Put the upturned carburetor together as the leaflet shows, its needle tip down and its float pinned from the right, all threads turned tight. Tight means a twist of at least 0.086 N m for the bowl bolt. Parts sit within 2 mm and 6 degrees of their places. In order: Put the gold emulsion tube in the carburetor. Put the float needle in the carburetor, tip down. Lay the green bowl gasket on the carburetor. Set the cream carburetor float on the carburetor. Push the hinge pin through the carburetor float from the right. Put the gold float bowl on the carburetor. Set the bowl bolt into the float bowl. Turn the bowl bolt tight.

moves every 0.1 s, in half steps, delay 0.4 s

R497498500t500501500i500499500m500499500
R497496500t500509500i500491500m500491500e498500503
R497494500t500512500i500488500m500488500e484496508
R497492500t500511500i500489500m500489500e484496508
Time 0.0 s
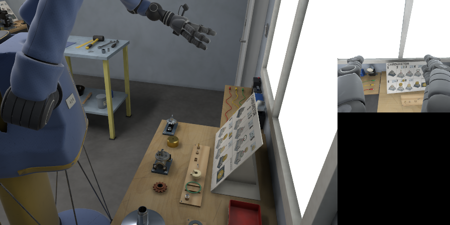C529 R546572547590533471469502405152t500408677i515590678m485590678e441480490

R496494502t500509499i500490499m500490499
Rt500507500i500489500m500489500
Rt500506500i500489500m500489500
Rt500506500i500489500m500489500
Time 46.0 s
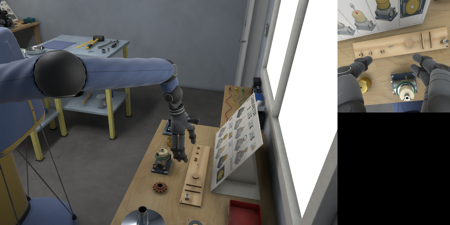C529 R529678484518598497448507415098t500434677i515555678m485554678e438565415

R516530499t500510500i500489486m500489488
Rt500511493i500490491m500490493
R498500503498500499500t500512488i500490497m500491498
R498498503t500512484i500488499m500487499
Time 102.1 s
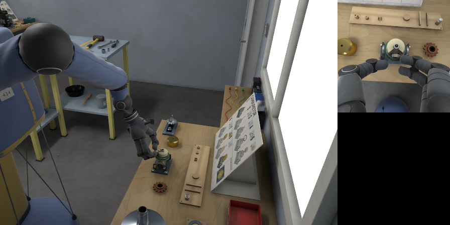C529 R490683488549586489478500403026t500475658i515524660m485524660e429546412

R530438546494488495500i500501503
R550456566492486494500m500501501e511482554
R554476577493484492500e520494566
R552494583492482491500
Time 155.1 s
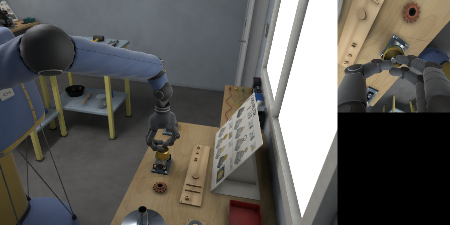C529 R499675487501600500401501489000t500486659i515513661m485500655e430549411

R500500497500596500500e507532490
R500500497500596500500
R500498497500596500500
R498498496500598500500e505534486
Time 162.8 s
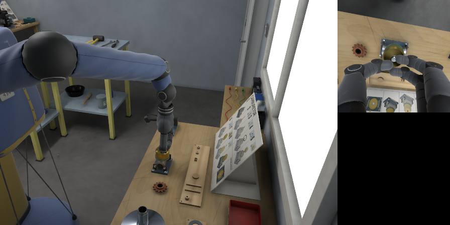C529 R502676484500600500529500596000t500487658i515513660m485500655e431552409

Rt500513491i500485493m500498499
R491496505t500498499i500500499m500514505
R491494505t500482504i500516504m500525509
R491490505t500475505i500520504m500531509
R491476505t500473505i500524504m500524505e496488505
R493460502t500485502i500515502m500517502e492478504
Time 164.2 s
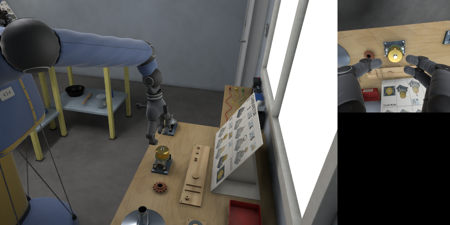C529 R493657485516599496537497593054t500461664i515538666m485537665e420537402

R465468503497500490500
hold
hold
R499500502
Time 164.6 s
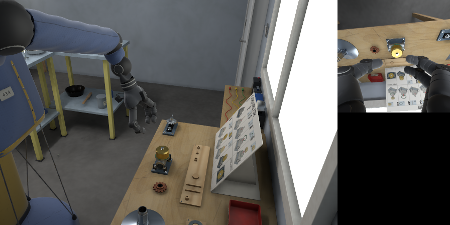C529 R481646485539592491536494593054t500461664i515538666m485538665e411527399

R498498503498500499500
R498496503
hold
hold
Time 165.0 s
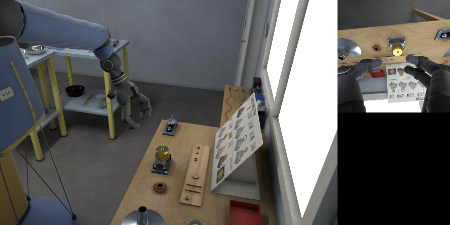C529 R478644485541591491536494593055t500460664i515538666m485538665e410526399

hold
hold
hold
hold
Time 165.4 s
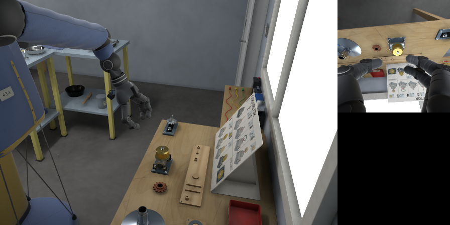C529 R478643485542590490536494593055t500460664i515538666m485538665e410526399

hold
hold
hold
hold
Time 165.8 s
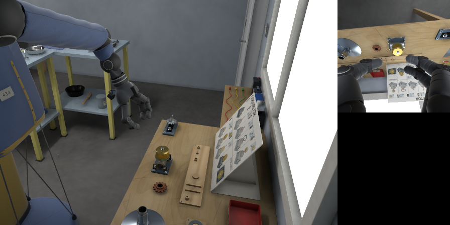C529 R478643485542590490536494593055t500460664i515538666m485538665e410526399

hold
hold
hold
hold
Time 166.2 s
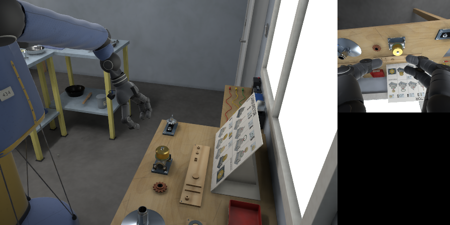C529 R478643485542590490536494593055t500460664i515538666m485538665e410526400

done
